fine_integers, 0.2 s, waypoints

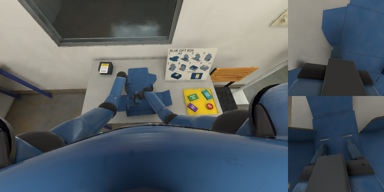R 444 71 21, 0 62 -78, 100 -1 0, 70. L 616 109 43, 26 0 -97, 0 -100 0, 0. Base. Head -6 66. Camera 86 -8 918, 41 -4 -91, -11 -99 0
44357,7095,2072,-18392,-18301,-6439,6966,61627,10892,4315,31128,-76,4142,0,0,0,0,-1056,11505

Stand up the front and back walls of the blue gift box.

44077,7162,1106,-18554,-18286,-6373,6996,57818,10864,7981,31175,-88,3765,0,-21,-39,-1,-906,11505
